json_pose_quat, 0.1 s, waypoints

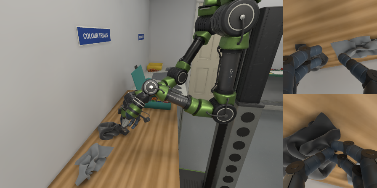R 578 111 921, 17 12 -98, -57 82 0, 0, tips 0 -1 142, 12 11 144, -12 1 145. L 480 284 1052, 31 -14 -94, 43 90 0, 28, tips 0 23 146, 12 -22 146, -12 -22 146. Base. Camera 290 879 1494, 19 -90 -38, -98 -20 0
{"right": {"position": [0.578, 0.111, 0.921], "rotation": [0.100, -0.296, 0.949, 0.031], "gripper": 0.000, "thumb": [0.000, -0.001, 0.142], "index": [0.012, 0.011, 0.144], "middle": [-0.012, 0.001, 0.145]}, "left": {"position": [0.480, 0.284, 1.052], "rotation": [0.168, 0.216, 0.961, -0.036], "gripper": 0.028, "thumb": [0.000, 0.023, 0.146], "index": [0.012, -0.022, 0.146], "middle": [-0.012, -0.022, 0.146]}, "base": [0.000, 0.000, 0.000]}

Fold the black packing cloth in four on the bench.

{"right": {"position": [0.578, 0.112, 0.930], "rotation": [0.100, -0.298, 0.949, 0.028], "thumb": [0.000, 0.013, 0.134], "index": [0.012, 0.002, 0.140], "middle": [-0.012, -0.012, 0.139]}, "left": {"position": [0.480, 0.285, 1.052], "rotation": [0.165, 0.213, 0.962, -0.037], "gripper": 0.027, "thumb": [0.000, 0.022, 0.146], "index": [0.012, -0.021, 0.146], "middle": [-0.012, -0.021, 0.146]}, "base": [0.000, 0.001, 0.000]}
